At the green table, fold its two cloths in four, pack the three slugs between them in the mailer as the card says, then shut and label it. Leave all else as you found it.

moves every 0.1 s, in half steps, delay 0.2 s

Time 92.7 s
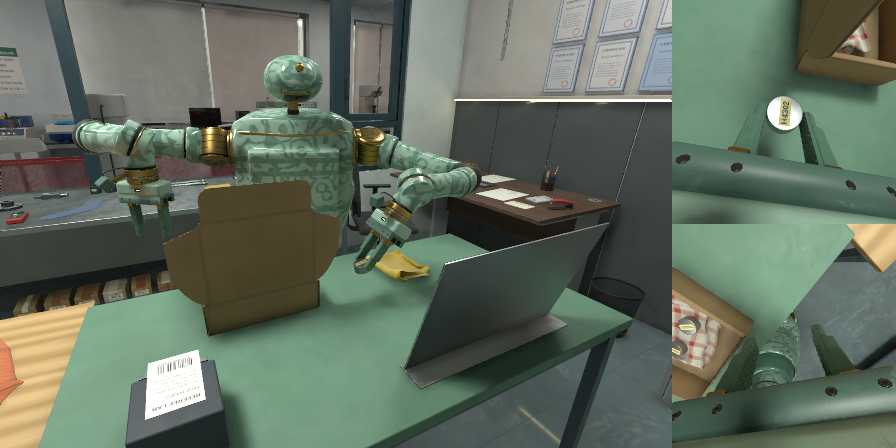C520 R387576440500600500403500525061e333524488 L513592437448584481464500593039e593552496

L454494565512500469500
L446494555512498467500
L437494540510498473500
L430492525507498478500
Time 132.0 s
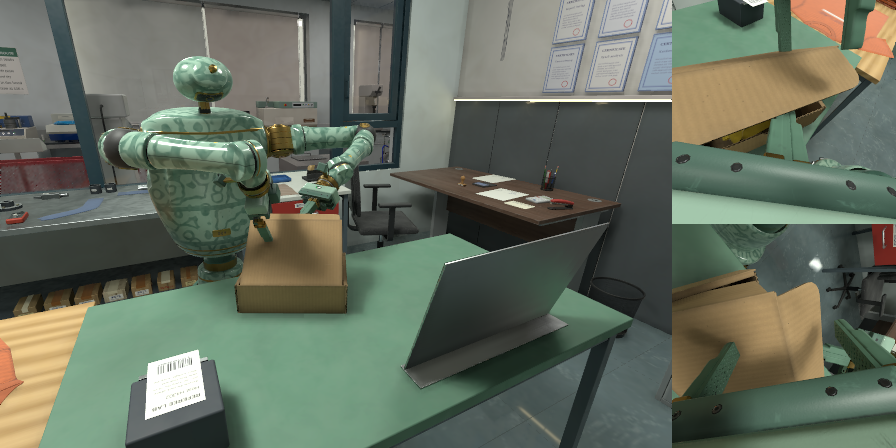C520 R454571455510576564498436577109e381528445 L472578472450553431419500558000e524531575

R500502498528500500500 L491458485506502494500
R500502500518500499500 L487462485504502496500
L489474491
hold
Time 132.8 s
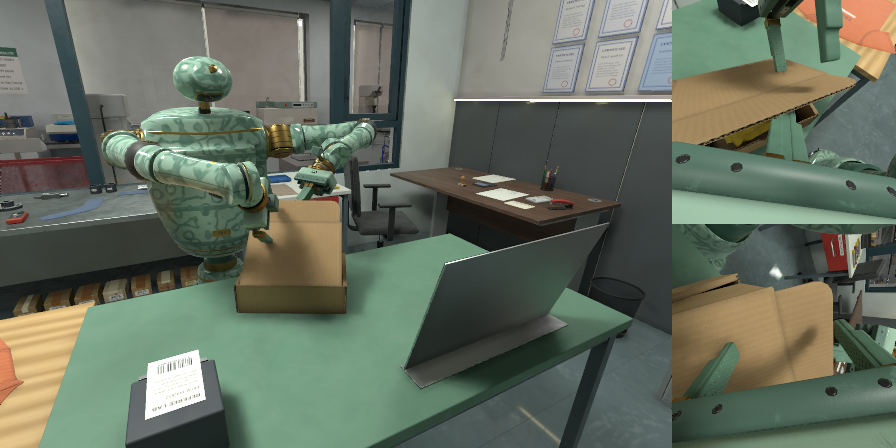C520 R454571454510562578498422562109e387533449 L471569470453559434419500559000e525526572

L511532509496500502500
L509544513496500504500
L503546510496500504500
L500548504496500504500
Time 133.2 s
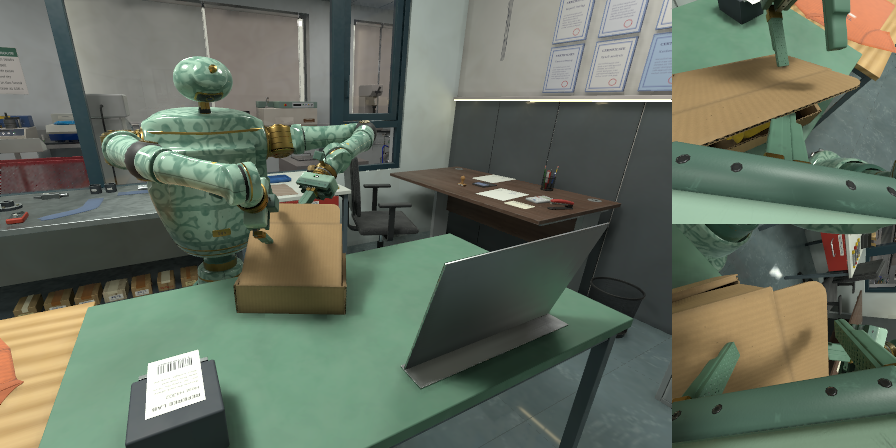C520 R454571454510562578498422562110e387533449 L472575472452556433419500559000e524529574

L498548498494500504500
L497548490494500506500
L499544488494500506500
L498534498496500504500
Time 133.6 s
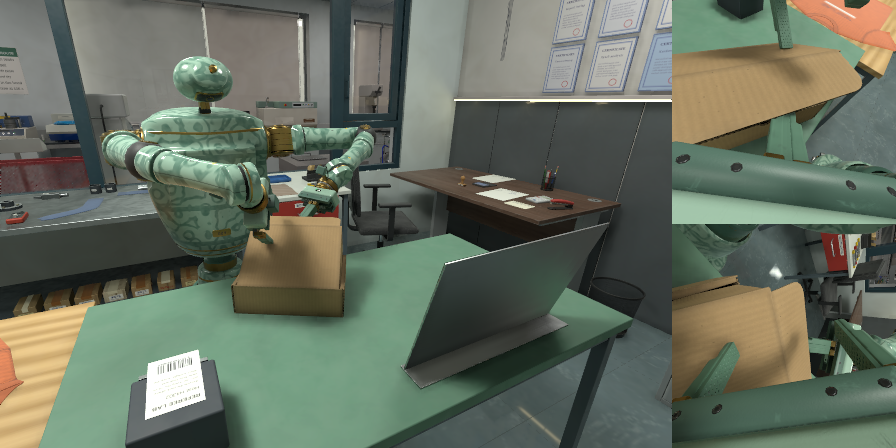C520 R454571454510562578498422562110e387533449 L472585472450552431419500559000e525533573

L499520514496500502500
L500498534
L499484544
L500484530
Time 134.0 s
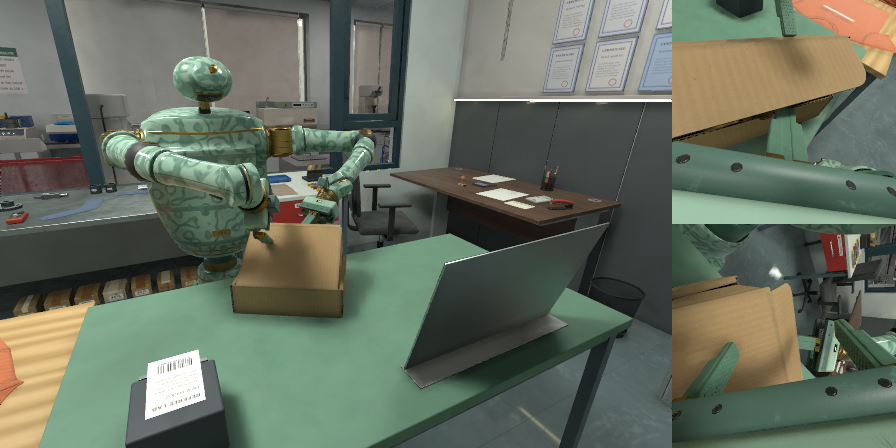C520 R454571454510561579498421562110e387534449 L472589474449549429419500559000e524536576

hold
L498500500
hold
R498502502498500500497 L504500500502502498510
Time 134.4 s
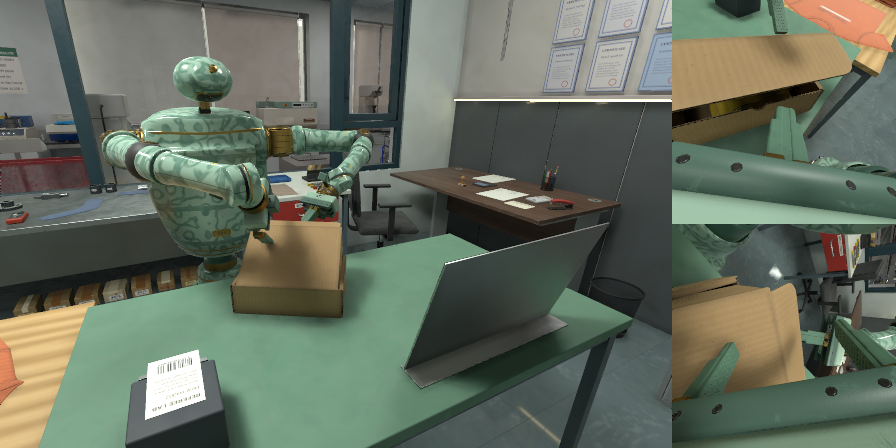C520 R454571454510561578498421562110e387534449 L472588478449549429419500559000e523536581

R500506504486504501500 L532498498505510490508
R502512506472506502494 L560494496509520481511
R504512506464508502500 L576492495510524477500
R504510506462508501493 L579492493510526475508
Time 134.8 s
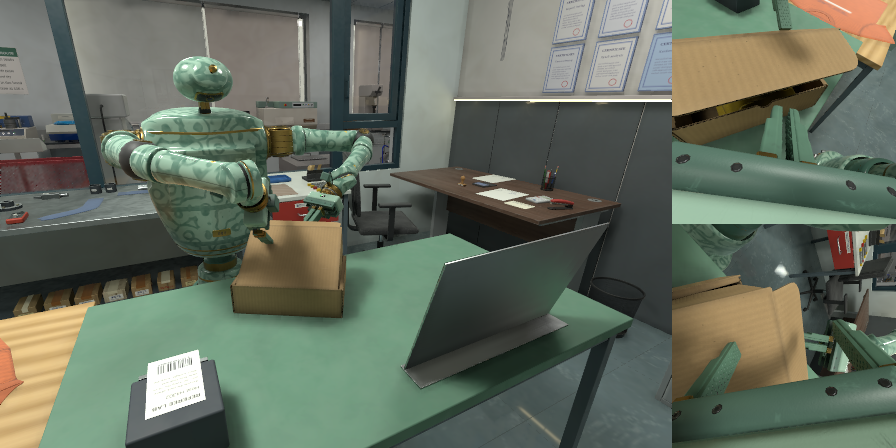C520 R455573455511569572500428569103e383531445 L479587478448555435424504564011e523536580

R502510504464508502500 L577494489512526475500
R500510502464506502493 L575496485512526475507
R498512498464502502500 L570500479512526475500
R498510496462500503495 L566502474512526473510e507476432
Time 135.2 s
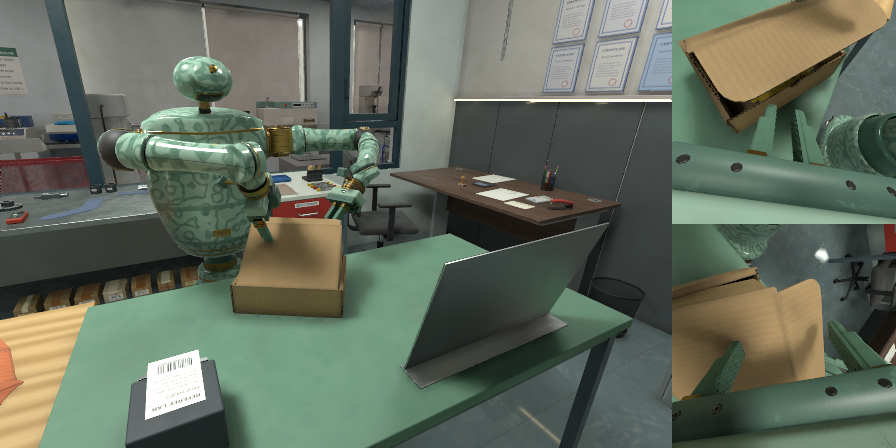C520 R455575456513588547505453588089e377525443 L497586475448570452440511580026e525534574

R498510494462500503500 L562506466512524473500
R498512496464500504493 L561510460512524473509
R498512496464500502500 L557514456512526475500
R500514496462500503491 L553514451510526473511
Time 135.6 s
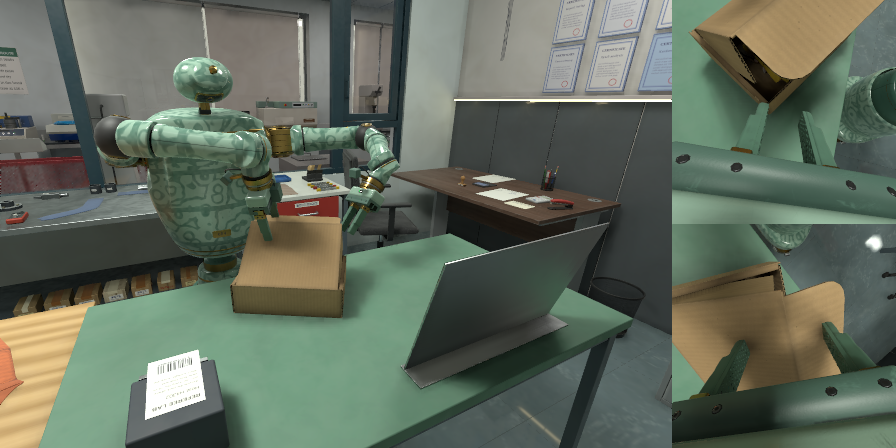C520 R455577455511596524506475597077e377518444 L508587469453581465456513589045e525529559

R498514494462500503500 L548516449510524473500
R498516494462500503492 L542520449512524473513
R498518494462500503500 L530526444512524473500e467496400
R498518496464498504494 L516532439510524473516e459500399
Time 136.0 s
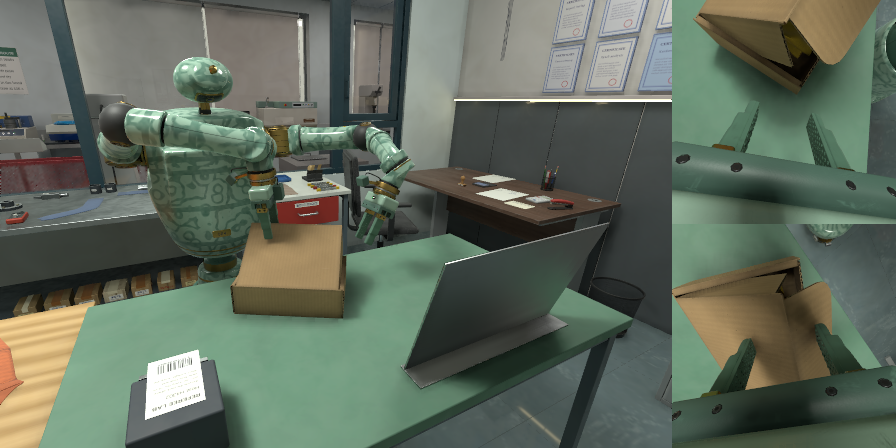C520 R455580453509600497507502600061e380512447 L519591460463591480476511596069e522528539

R498520498464498504500 L500540436510526473500
R498524500464500504500 L486548433510526473515
R500526504466500502500 L477552430510524471500
R500526506472500502500 L472550434510522473500
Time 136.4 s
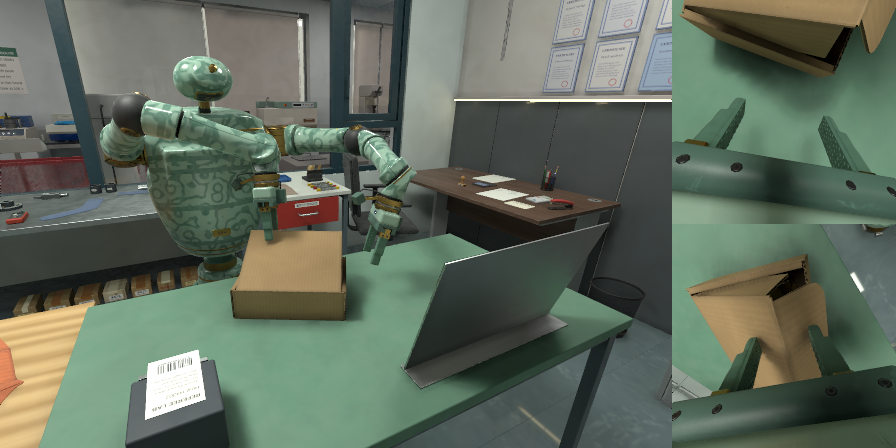C520 R455585453507596471506528596055e386507453 L520599447477597494496506600100e512531518

R500516506484500501500 L481532457505514482500
R500506502494500502497
R500500502498500500500
L500500500500500498500
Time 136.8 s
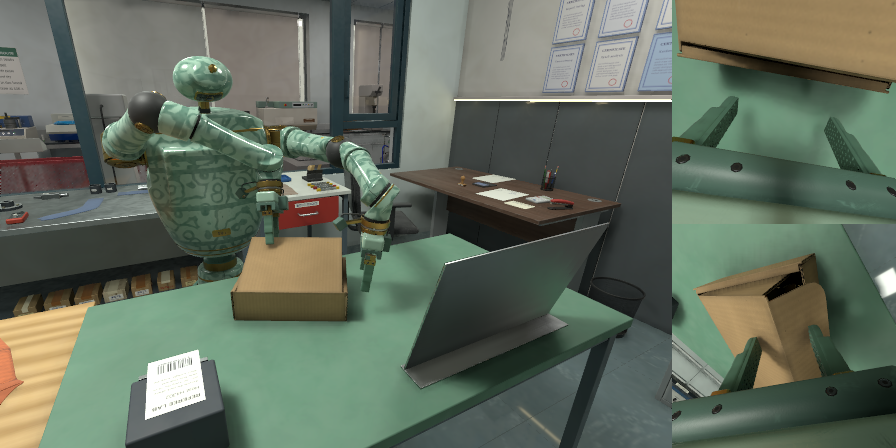C520 R455588454506591459505541591052e390507458 L516605438488599500508501600100e501536505

hold
hold
hold
L492474497500494502500
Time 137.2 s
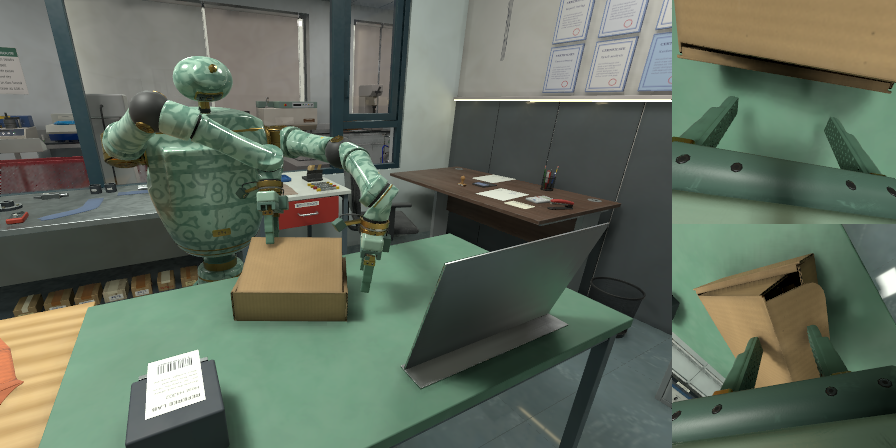C520 R455588454506591459506541591052e390507458 L516605437489599500508500600100e501536505

L484450495500490506500e508484507
L474450494500490506500
L468468494
L464484494502498502500
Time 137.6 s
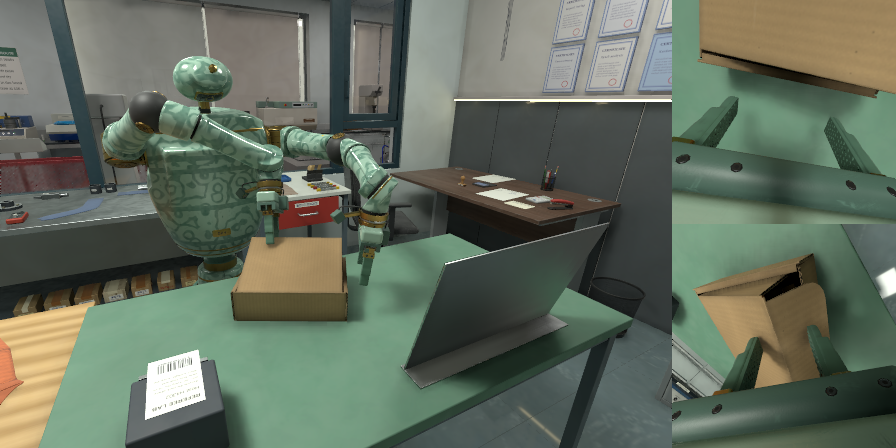C520 R455588454506591459506541591052e390507458 L513598437486599499502501600100e502533506

R498500498 L464498496
L472508498
L482516499
L492522499
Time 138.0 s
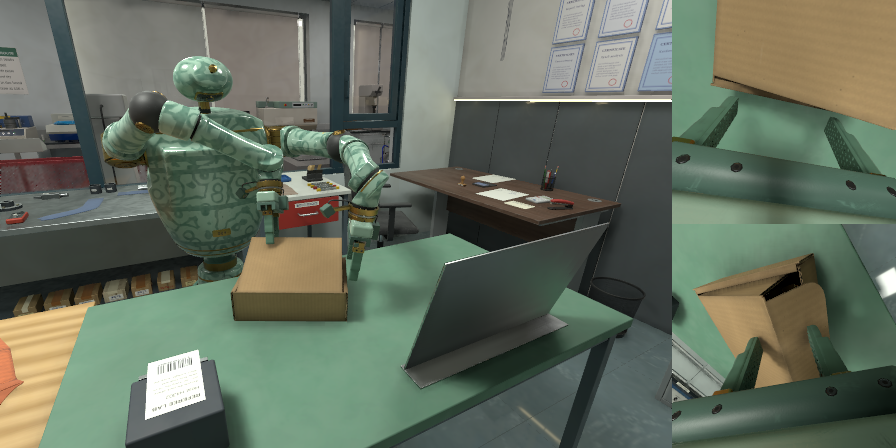C520 R455588454506591459506541591053e390507458 L506597435486599500501500600100e502532506

L496524500
L498516500
hold
hold
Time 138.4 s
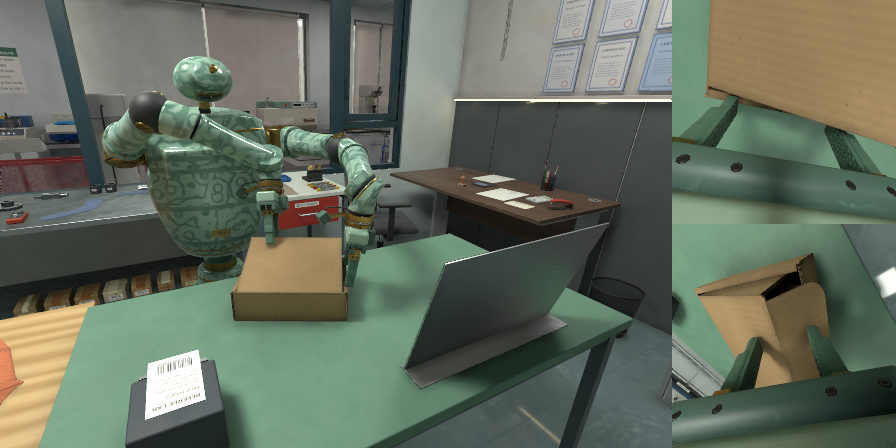C520 R455588454506591459506541591053e390507458 L505600435485599500501500600100e501534505

hold
R498502494512496501510 L500508500
R499502488524492500519
R499498486528492498500 L500510500
R499496486530494498506
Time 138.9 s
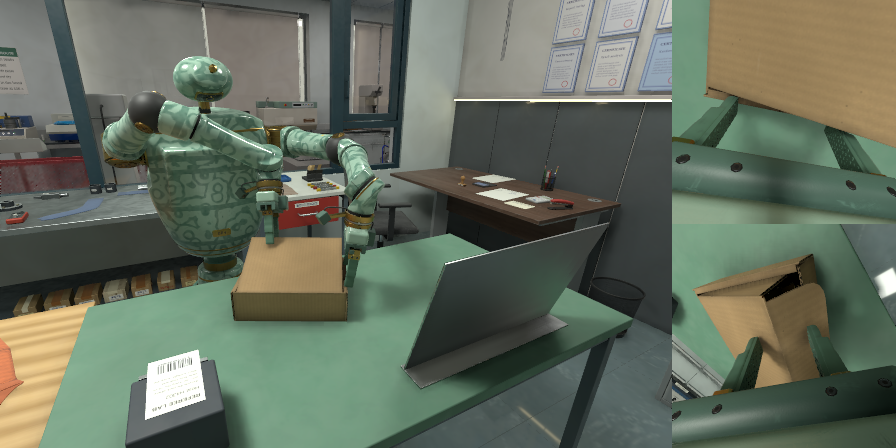C520 R455588453507593464504536593071e387508454 L505600435485599500501500600100e501534505

R501492488532494498500
R501488492532496498505
R500484494534498498500
R500480496534500500503
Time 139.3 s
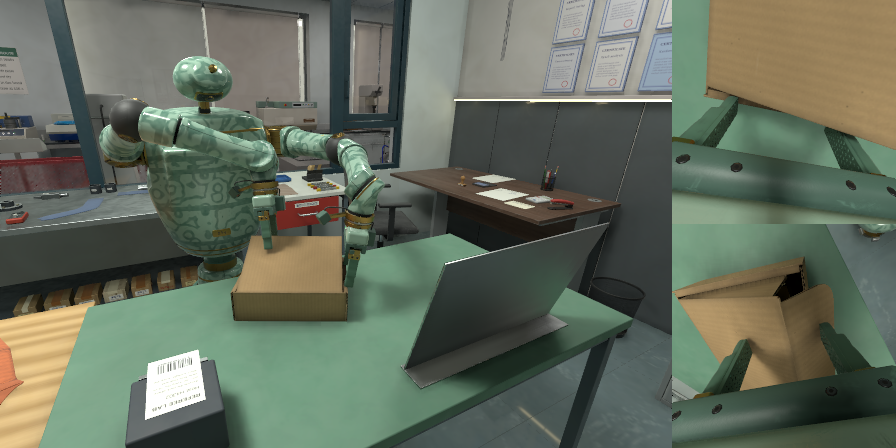C520 R455587451509599486500514599084e381513448 L505600435485599500501500600100e501534505

R502480496530500500500
R502480496524500500500
R500484494514500499500
R501490492502500500493
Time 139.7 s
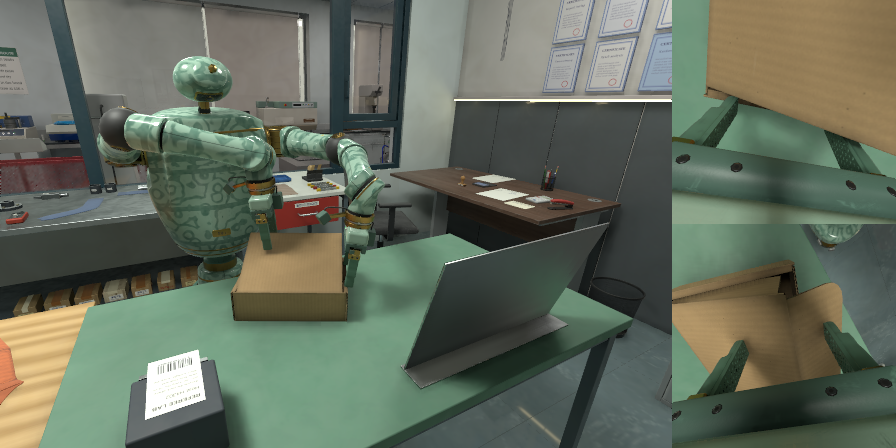C520 R455583451509599509499491600087e379517445 L505600435485599500501500600100e501534505

R501498492486500499500
R501506492474500500491
R501512492468500500500
R501514490466500500491
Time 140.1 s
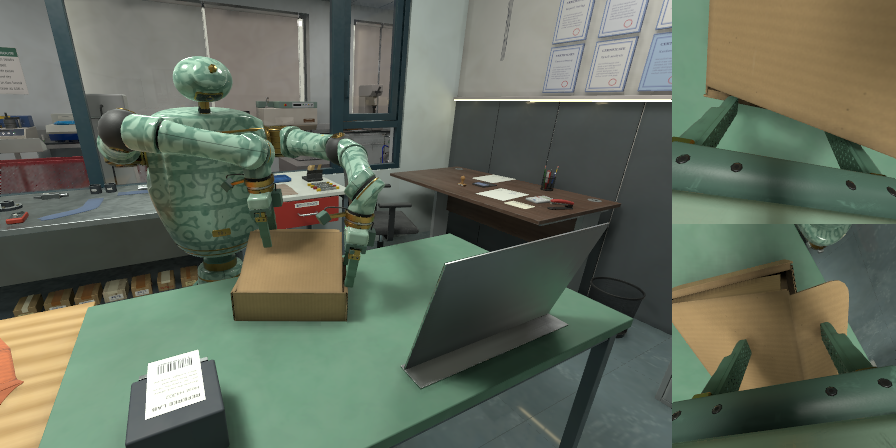C520 R455582449510599507499493600072e379515446 L505600435485599500501500600100e501534505

R501516490464500502500
R501516488464500502493
R501518490466500502500
R501516492470500500497 L500512500
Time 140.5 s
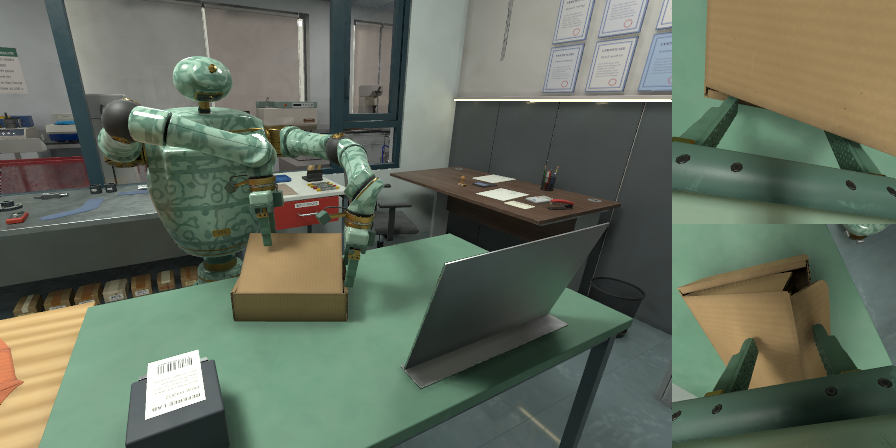C520 R455584448509598483499517598058e382510449 L505600435485599500501500600100e501534505

R500518494476500500500
R500516496480500501500
R500514496
R500510494494500500500
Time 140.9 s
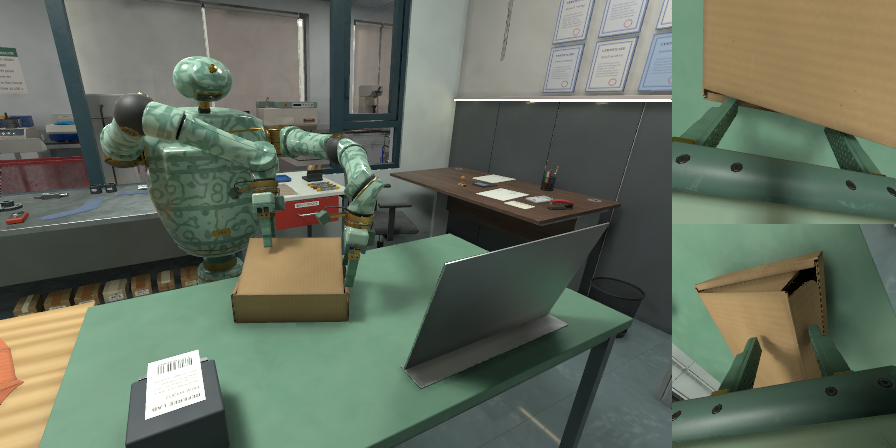C520 R455587448509593464499536593055e386508453 L505600435485599500501500600099e501534505

hold
hold
R498504494504498500495
R498502494510496501492
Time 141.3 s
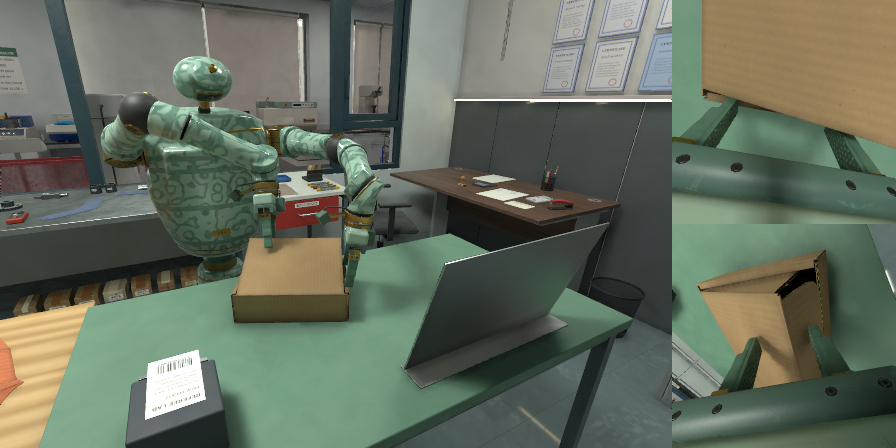C520 R455588448509592461499539592055e386508454 L505600435485599500501500600099e501534505

R498500494512496501500
R498498496512496501495
R498500496510498501500
R498502496508500501493
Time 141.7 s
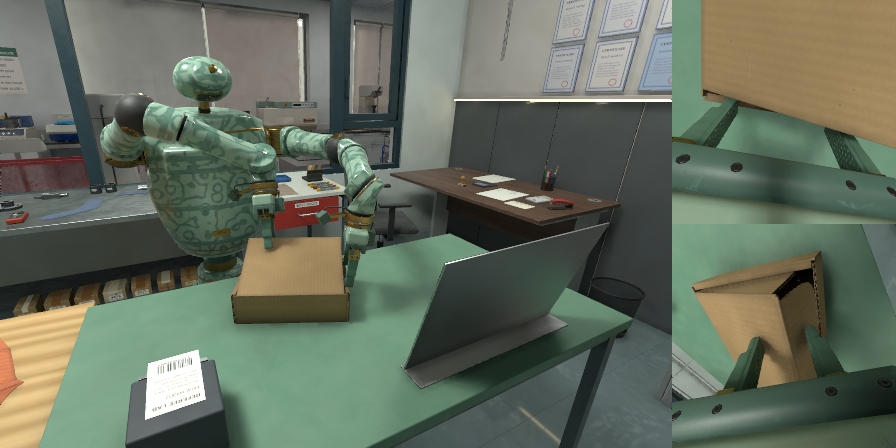C520 R454587447510595469497531595046e384509451 L505600435485599500501500600099e501534505

R498504494506500500500
R498504496506500500500
hold
hold
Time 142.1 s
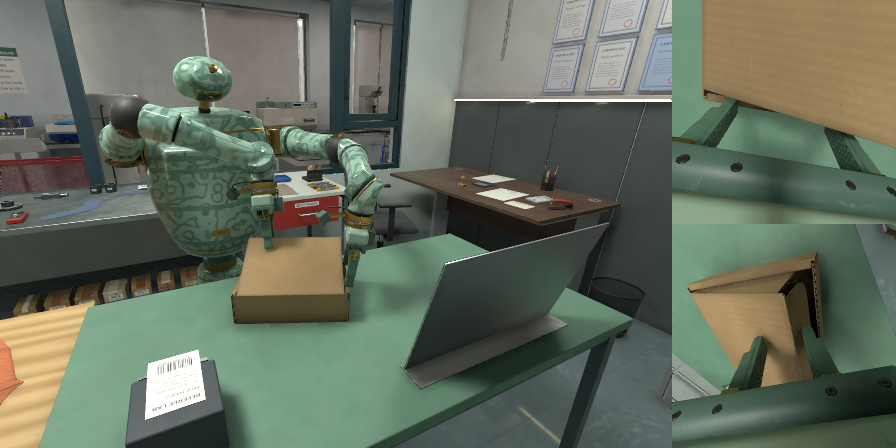C520 R454587447510596473496528596042e382510450 L505600435485599500501500600099e501534505

R500518502496502502503
R499530508494502502512
R499528512502500502500
R499518516514500501513
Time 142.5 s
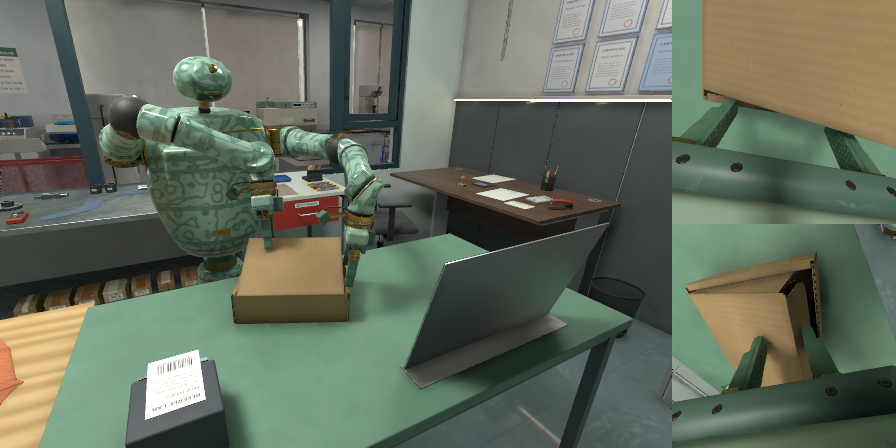C520 R454589448510595472496529596053e384511451 L505600435485599500501500600099e501534505

R499514518520500499500
R501512518522500499500
R501510512
hold
